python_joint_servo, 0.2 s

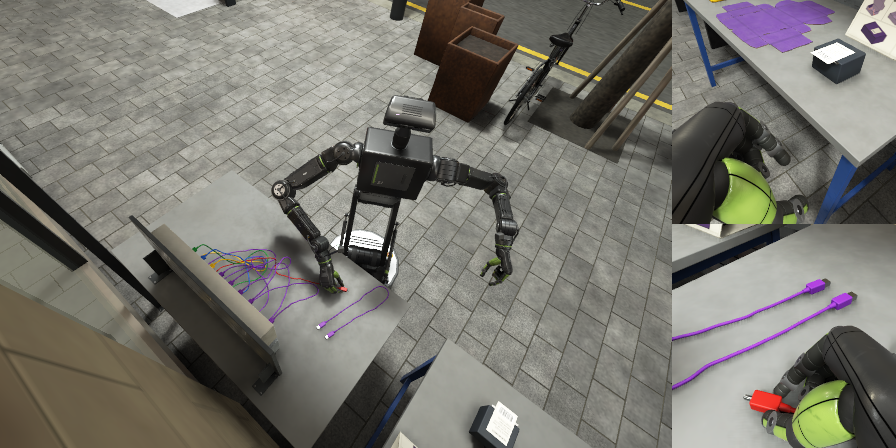R joints 38 52 -68 104 32 -30 83, 486 -127 15, 5 61 -79, 100 -8 -1, 5, tips 16 32 125, 16 60 126, 6 44 74, -10 40 66, -22 39 59. L joints -43 59 48 122 60 -53 64, 397 459 180, 40 -44 -80, -74 -67 0, 18, tips 15 -24 124, 15 -70 125, 7 -43 74, -10 -41 66, -21 -39 59. Torso joints 457. Base. Camera 1045 -154 1310, -57 -3 -82, -17 98 8
right.servo_j([0.660, 0.901, -1.178, 1.814, 0.556, -0.527, 1.446])
right.gripper.move(0.005)
right.move_thumb(0.016, 0.032, 0.125)
right.move_index(0.016, 0.060, 0.126)
right.move_middle(0.006, 0.044, 0.074)
right.move_ring(-0.010, 0.040, 0.066)
right.move_little(-0.022, 0.039, 0.059)
left.servo_j([-0.756, 1.024, 0.841, 2.121, 1.054, -0.918, 1.120])
left.gripper.move(0.018)
left.move_thumb(0.015, -0.024, 0.124)
left.move_index(0.015, -0.070, 0.125)
left.move_middle(0.007, -0.043, 0.074)
left.move_ring(-0.010, -0.041, 0.066)
left.move_little(-0.021, -0.039, 0.059)
torso.move(0.457)
base.move(0.000, 0.000, 0.000)

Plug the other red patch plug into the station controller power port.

right.servo_j([0.658, 0.899, -1.180, 1.811, 0.554, -0.528, 1.445])
right.gripper.move(0.000)
right.move_thumb(0.018, 0.060, 0.113)
right.move_index(0.021, 0.035, 0.114)
right.move_middle(0.006, 0.044, 0.071)
right.move_ring(-0.010, 0.040, 0.064)
right.move_little(-0.021, 0.039, 0.056)
left.move_little(-0.022, -0.039, 0.059)
